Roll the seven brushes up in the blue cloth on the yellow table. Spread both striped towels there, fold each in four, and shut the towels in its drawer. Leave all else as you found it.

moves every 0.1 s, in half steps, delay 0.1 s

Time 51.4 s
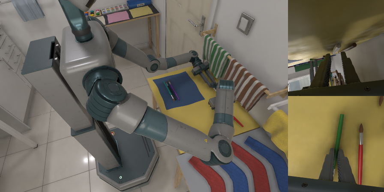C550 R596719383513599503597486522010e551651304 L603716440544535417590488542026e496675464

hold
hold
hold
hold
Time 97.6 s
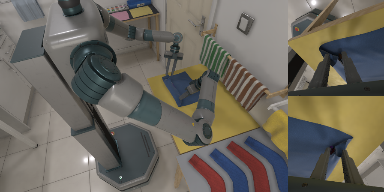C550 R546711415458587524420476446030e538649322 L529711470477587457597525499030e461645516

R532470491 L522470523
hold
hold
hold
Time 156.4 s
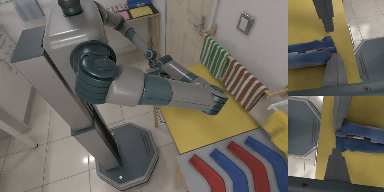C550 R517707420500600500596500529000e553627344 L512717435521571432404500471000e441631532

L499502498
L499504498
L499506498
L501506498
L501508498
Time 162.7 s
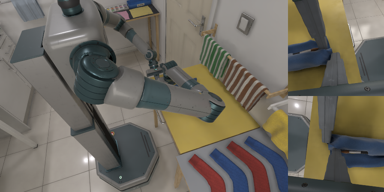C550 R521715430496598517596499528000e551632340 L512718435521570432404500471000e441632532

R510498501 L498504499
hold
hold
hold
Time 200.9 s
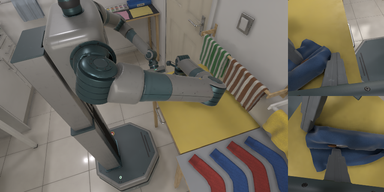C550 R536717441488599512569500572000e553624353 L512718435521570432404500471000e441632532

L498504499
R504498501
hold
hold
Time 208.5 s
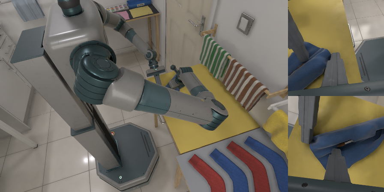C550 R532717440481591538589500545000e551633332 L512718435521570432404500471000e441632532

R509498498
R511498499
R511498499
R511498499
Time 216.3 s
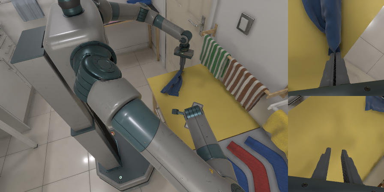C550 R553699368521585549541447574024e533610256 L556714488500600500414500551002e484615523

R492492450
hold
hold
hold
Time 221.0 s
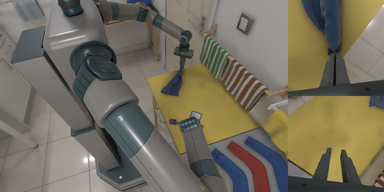C550 R552698359527582551538443572024e525607248 L556714488500600500414500551002e484615523

hold
hold
hold
hold
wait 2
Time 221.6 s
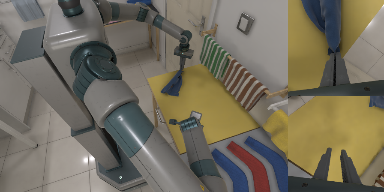C550 R552698359527582551538443572024e525607248 L556714488500600500414500551002e484615523

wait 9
L505488491501504496500
L512476481502506492500
L519464470503510489500
L521458465504514487500
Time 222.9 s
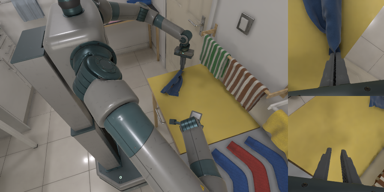C550 R552698359527582551538443572024e525607248 L557712487502600501415501552002e484614523

L523456457505516485500e516480496
L525456453505518483500
L524454447508520481500
L526452443508522480500
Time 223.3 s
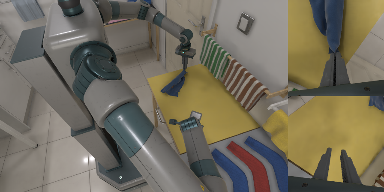C550 R552698359527582551538443572024e525607248 L561706480510599503420507560002e486611523

L523450436511524478500
L520450433511524476500
L518448428514526475500
L516450426514526475500
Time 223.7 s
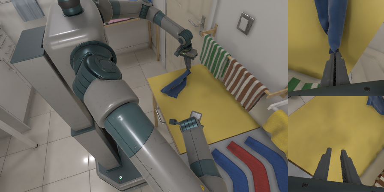C550 R552698358527582551538443572024e525607248 L565699471522597507429511570002e489609522

L519462424513528483500
L523478425511528491500
L523490423511530497500
L523496425510530501500
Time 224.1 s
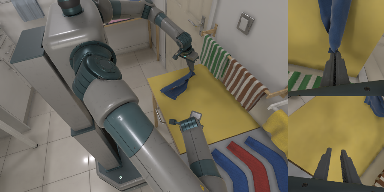C550 R552698358527582551538443572024e525607248 L569693457532594510443511581002e496609516

L517496422510530503500
L513496422510530503500
L507498421510528503500
L504498424510528501500
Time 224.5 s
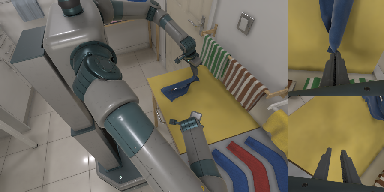C550 R552698358527582551538443572024e525607248 L571693447532594510455506589002e502609510

L500498425510528503500
L495498425510528503500
L490498428510526503500
L487498431508526502500
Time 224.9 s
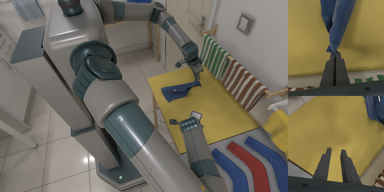C550 R552698358527582551538443572024e525607248 L572693435532594510469501595002e509608501

L486496437508524502500e533490453
L482496440508524502500
L481498444508522502500
L480498448506520502500
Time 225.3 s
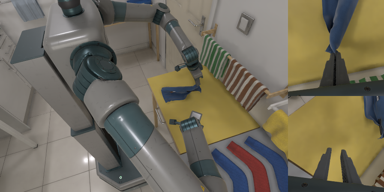C550 R552698358527582551538443572024e525607248 L570693425533594510481496598002e514607494

L480498454506518502500
L481498461506516502500
L481496465504514501500
L483498472504512501500
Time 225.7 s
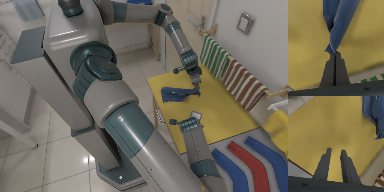C550 R552698358527582551538443572024e525607248 L567693417533594510491493599002e517607488

L487498481
hold
hold
hold
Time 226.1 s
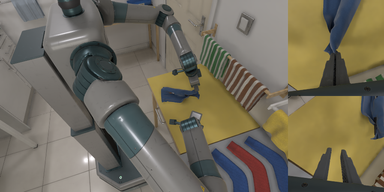C550 R552698358527582551538442572024e525607248 L566693414532594510495491600002e518607486

hold
hold
hold
hold
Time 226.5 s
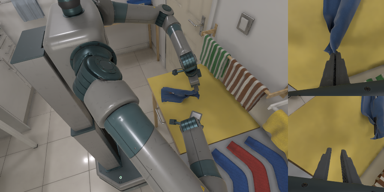C550 R552698358527582551538442572024e525607248 L566693414532594510495491600002e518607486

hold
hold
hold
hold
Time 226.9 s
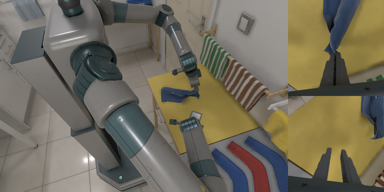C550 R552698358527582551538442572024e525607248 L566693414532594510495491600002e518607486

hold
hold
hold
hold
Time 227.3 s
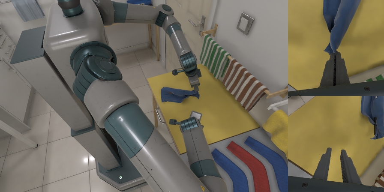C550 R552698358527582551538442572024e525607248 L566693414532594510495491600002e518607486

hold
hold
hold
hold
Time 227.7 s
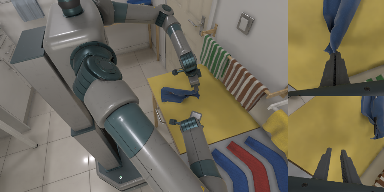C550 R552698358527582551538442572024e525607248 L566693414532594510495491600002e518607486

hold
hold
hold
hold
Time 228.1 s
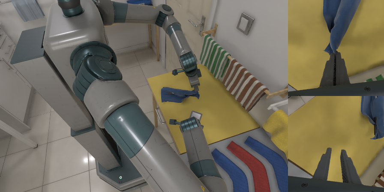C550 R552698358527582551538442572024e525607248 L566693414532594510495491600002e518607486

hold
hold
hold
hold
hold
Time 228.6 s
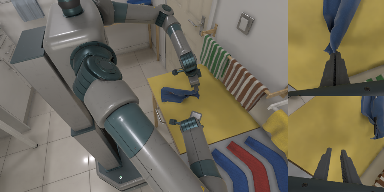C550 R552698358527582551538442572024e525607248 L566693414532594510495491600002e518607486

hold
hold
hold
hold
hold
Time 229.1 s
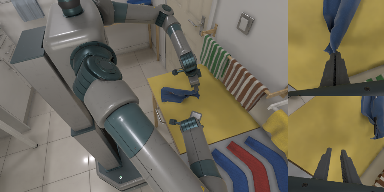C550 R552698358527582551538442572024e525607248 L566693414532594510495491600002e518607486

hold
hold
hold
hold
hold
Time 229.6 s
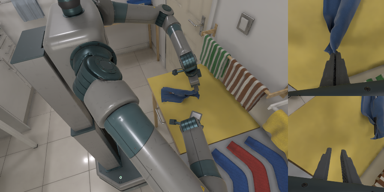C550 R552698358527582551538442572024e525607248 L566693414532594510495491600002e518607486

hold
hold
hold
hold
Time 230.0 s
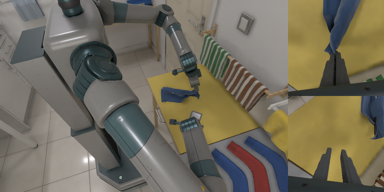C550 R552698358527582551538442572024e525607248 L566693414532594510495491600002e518607486

hold
hold
hold
hold
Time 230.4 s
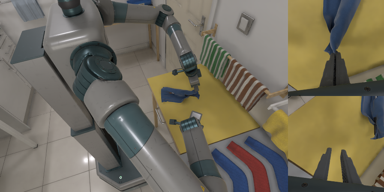C550 R552698358527582551538442572024e525607248 L566693414532594510495491600002e518607486

hold
hold
hold
hold
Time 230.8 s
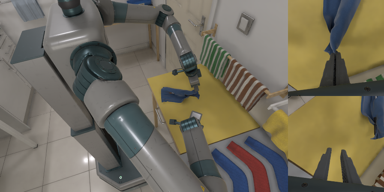C550 R552698358527582551538442572024e525607248 L566693414532594510495491600002e518607486

hold
hold
hold
hold
hold
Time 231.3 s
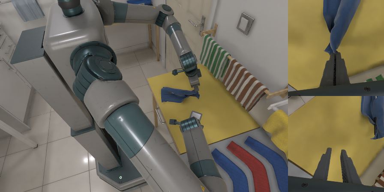C550 R552698358527582551538442572024e525607248 L566693414532594510495491600002e518607486

hold
hold
hold
hold
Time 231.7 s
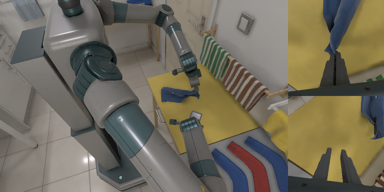C550 R552698358527582551538442572024e525607248 L566693414532594510495491600002e518607486

hold
hold
hold
hold
hold
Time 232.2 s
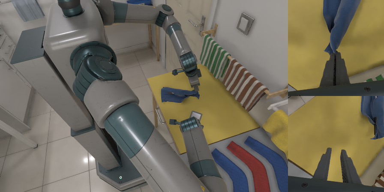C550 R552698358527582551538442572024e525607248 L566693414532594510495491600002e518607486

hold
hold
hold
hold
hold
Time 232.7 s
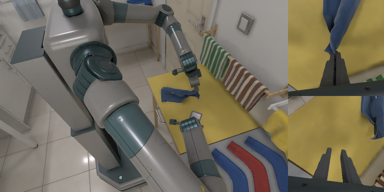C550 R552698358527582551538442572024e525607248 L566693414532594510495491600002e518607486

hold
hold
hold
hold
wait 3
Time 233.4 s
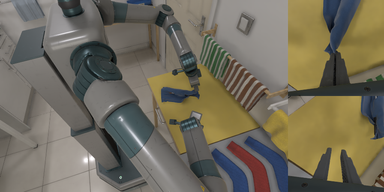C550 R552698358527582551538442572024e525607248 L566693414532594510495491600002e518607486

hold
hold
hold
hold
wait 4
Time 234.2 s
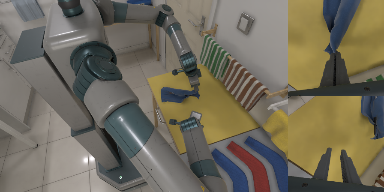C550 R552698358527582551538442572024e525607248 L566693414532594510495491600002e518607486

hold
hold
hold
hold
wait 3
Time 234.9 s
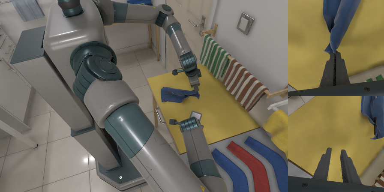C550 R552698358527582551538442572024e525607248 L566693414532594510495491600002e518607486

hold
hold
hold
hold
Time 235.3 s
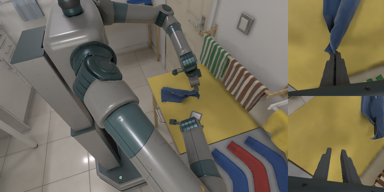C550 R552698358527582551538442572024e525607248 L566693414532594510495491600002e518607486

hold
hold
hold
hold
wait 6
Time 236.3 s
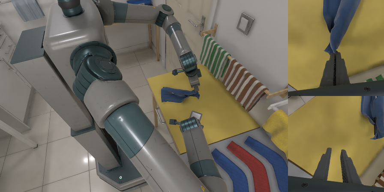C550 R552698358527582551538442572024e525607248 L566693414532594510495491600002e518607486

hold
hold
hold
hold
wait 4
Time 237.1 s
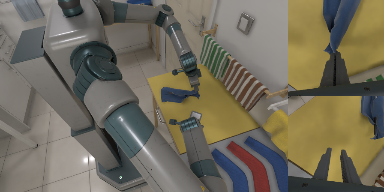C550 R552698358527582551538442572024e525607248 L566693414532594510495491600002e518607486

hold
hold
hold
hold
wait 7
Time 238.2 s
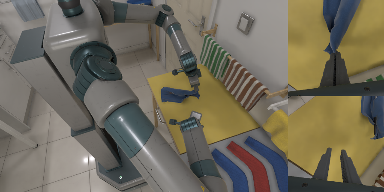C550 R552698358527582551538442572024e525607248 L566693414532594510495491600002e518607486

hold
hold
hold
hold
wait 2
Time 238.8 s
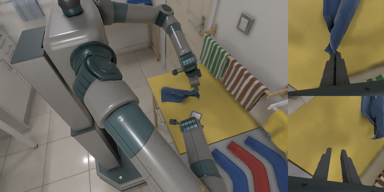C550 R552698358527582551538442572024e525607248 L566693414532594510495491600002e518607486

hold
hold
hold
hold
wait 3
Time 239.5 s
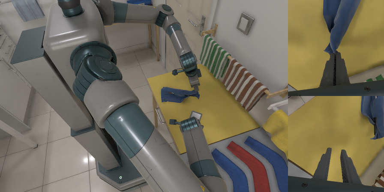C550 R552698358527582551538442572024e525607248 L566693414532594510495491600002e518607486

hold
hold
hold
hold
hold
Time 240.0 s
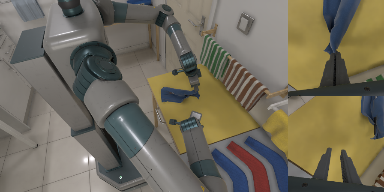C550 R552698358527582551538442572024e525607248 L566693414532594510495491600002e518607486

hold
hold
hold
hold
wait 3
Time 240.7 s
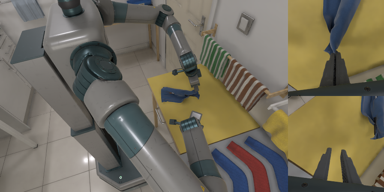C550 R552698358527582551538442572024e525607248 L566693414532594510495491600002e518607486

hold
hold
hold
hold
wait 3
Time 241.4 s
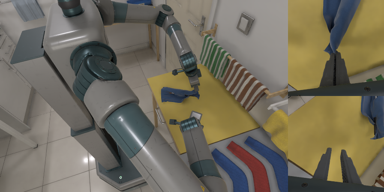C550 R552698358527582551538442572024e525607248 L566693414532594510495491600002e518607486

hold
hold
hold
hold
hold
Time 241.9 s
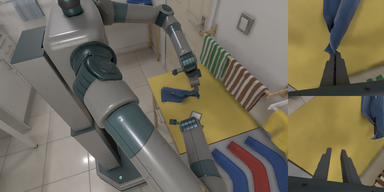C550 R552698358527582551538442572024e525607248 L566693414532594510495491600002e518607486

hold
hold
hold
hold
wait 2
